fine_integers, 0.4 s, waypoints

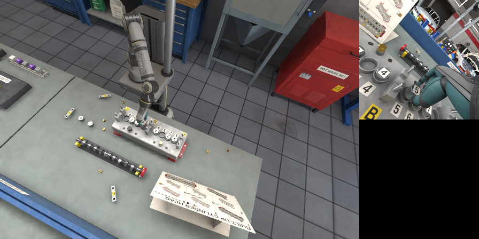R 405 237 142, 0 0 -100, 99 -11 0, 14, tips 12 21 104, 13 58 105, 5 38 53. Base. Camera 757 521 990, -47 -11 -87, -41 91 10
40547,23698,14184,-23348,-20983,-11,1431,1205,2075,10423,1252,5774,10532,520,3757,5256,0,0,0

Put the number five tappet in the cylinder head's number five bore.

40576,23760,13537,-23470,-20861,-67,22,1291,3255,10132,1412,4589,10247,519,3708,5321,-4,13,0
